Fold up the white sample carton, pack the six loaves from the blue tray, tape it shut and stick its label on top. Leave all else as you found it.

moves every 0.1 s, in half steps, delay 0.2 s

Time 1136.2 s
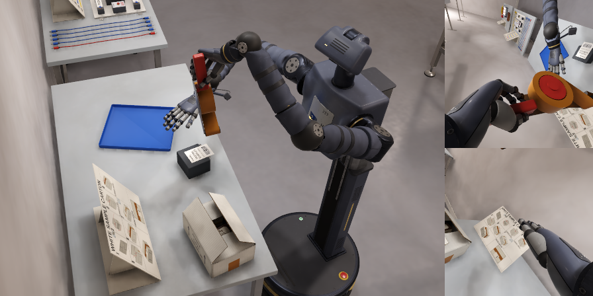C544 R469822604474591468442459429030t556603575i527644597m504653602r482645597l460624584e530792709 L485729561442576471540495408015t518472624i528442624m504441624r489455612l478453605e564739512

L503514501
L503534501
L504562499
L504584499
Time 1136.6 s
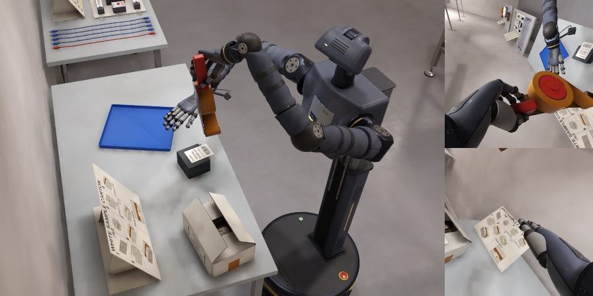C544 R469822604474591468442459429030t556603575i527644597m504653602r482645597l460624584e530792709 L485731562442576471540495408015t518472624i528442624m504441624r489455612l478453605e564740511

L502602499
L503608501e500564458
L504610501e504562461
L504608501e504562467
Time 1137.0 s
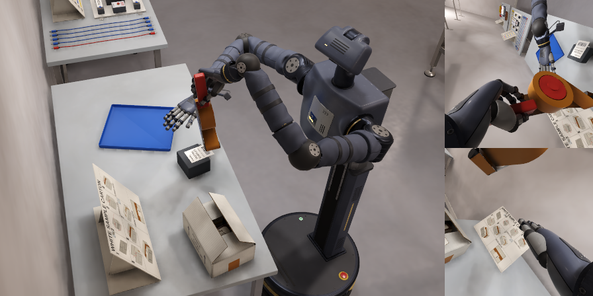C544 R469822604474591468442459429030t556603575i527644597m504653602r482645597l460624584e530792709 L485747561442576471540495408015t518472624i528442624m504441624r489455612l478453605e563751503

L504602501
L504594501
L505570502
L503544501
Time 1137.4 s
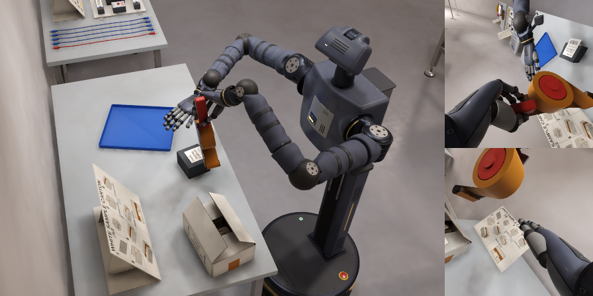C544 R469822604474591468442459429030t556603575i527644597m504653602r482645597l460624584e530792709 L485771561442576471540495408015t518472624i528442624m504441624r489455612l478453605e564765496

L503520501
hold
hold
hold
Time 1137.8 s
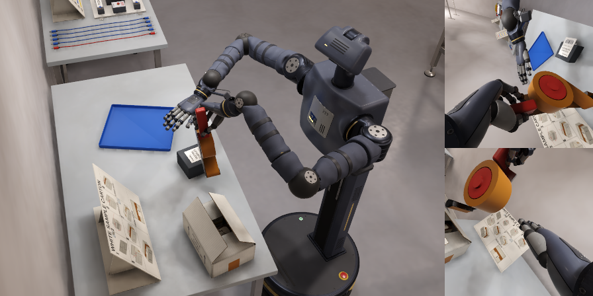C544 R469822604474591468442459429030t556603575i527644597m504653602r482645597l460624584e530792709 L485783561442576471540495408015t518472624i528442624m504441624r489455612l478453605e564772493

hold
L503496501
hold
L504494501
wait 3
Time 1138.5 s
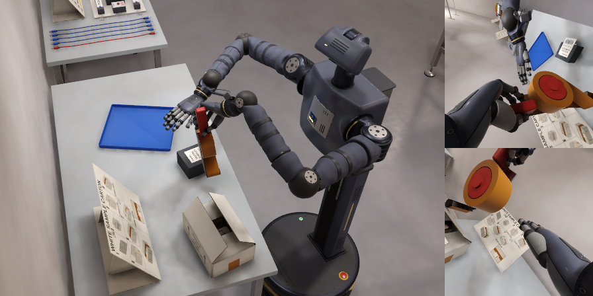C544 R469822604474591468442459429030t556603575i527644597m504653602r482645597l460624584e530792709 L486782561442576471540495408015t518472624i528442624m504441624r489455612l478453605e564772493

R509508490
R518520477
R532538457
R543552441
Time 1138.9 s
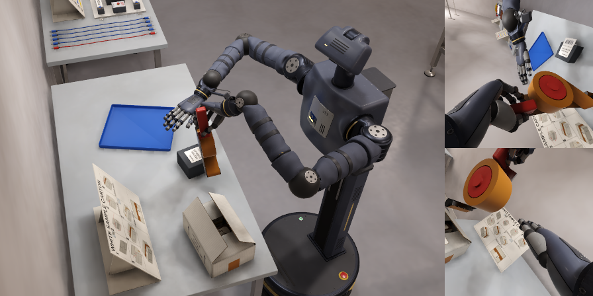C544 R469822604474591468442459429030t556603575i527644597m504653602r482645597l460624584e529793709 L486782561442576471540495408015t518472624i528442624m504441624r489455612l478453605e564772493

R550562430
R553564425
R555566424
R556566424
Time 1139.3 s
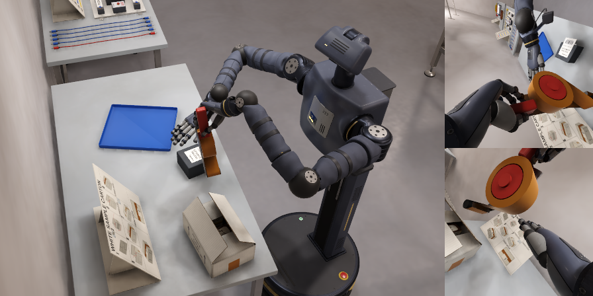C544 R478833592474591468442459429030t556603575i527644597m504653602r482645597l460624584e526805702 L486782561442576471540495408015t518472624i528442624m504441624r489455612l478453605e564772493

R556566424
R556566424
R555566426
R555566426e524568428
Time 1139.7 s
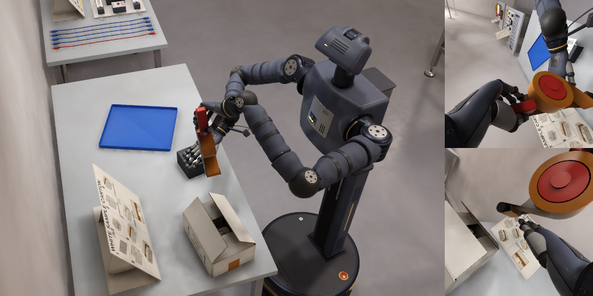C544 R489847575474591468442459430030t556603575i527644597m504653602r482645597l460624584e526824688 L486782561442576471540495408015t518472624i528442624m504441624r489455612l478453605e564772493

R552564423
R546558423
R535552423
R522544423
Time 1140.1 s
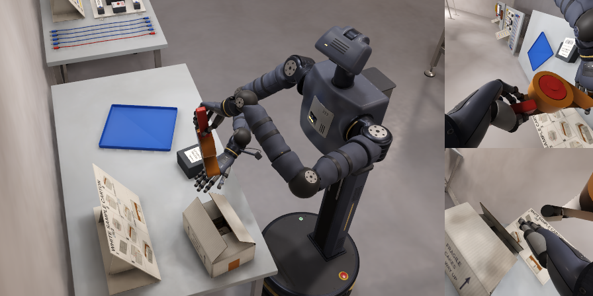C544 R500861559474591468442459429030t556603575i527644597m504653602r482645597l460624584e531839672 L486782561442576471540495408015t518472624i528442624m504441624r489455612l478453605e564772493

R515540425
R513540432e512518437
R510546448
R504552467 L501498502
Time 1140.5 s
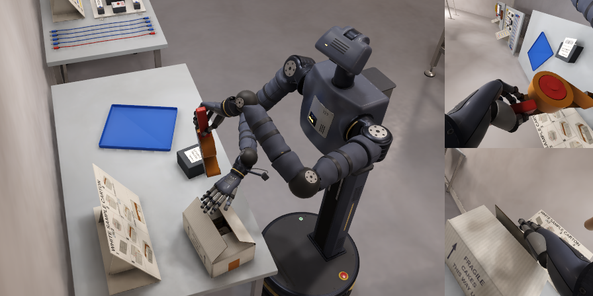C544 R505870545474591469442459429030t556603575i527644597m504653602r482645597l460624584e536848656 L486782561442576471540495408015t518472624i528442624m504441624r489455612l478453605e564772493

R504562486 L501500504
R501564497i500499501 L500504506
R503562503t499500500 L496518512
R501556504i500498501 L490536520
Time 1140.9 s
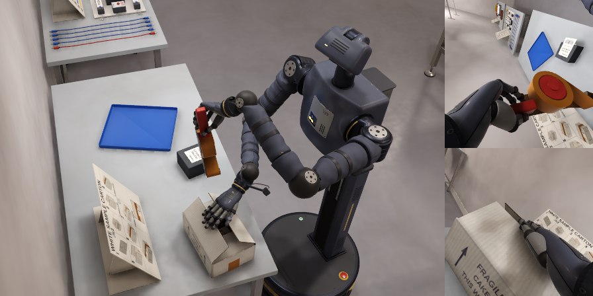C544 R507882534474591468442459430030t555604574i527645595m504653602r482645597l460624584e540851648 L486782561442576471540495408015t518472624i528442624m504441624r489455612l478453605e564772493

R499546503t499500501l500499501 L483554531
R499540503t501499502i500498501 L479564539
R499534504t501499502i500498502r500500501 L480566541
R499534504m501499502l499500500 L481562536
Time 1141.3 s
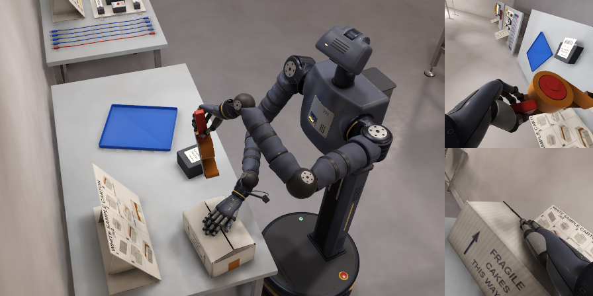C544 R507892534474591467442458430029t553605573i527645594m504654601r482645597l460624584e544853647 L484790566442576471540495408015t518472624i528442624m504441624r489455612l478453605e562776496

R499532504t503498502i499498503l499499500 L486548526
R499528504t504497502m501497504 L491530516
Rt505497502i499497504r500497503 L496514506
Rt505497502i499497504m500496504l500498502
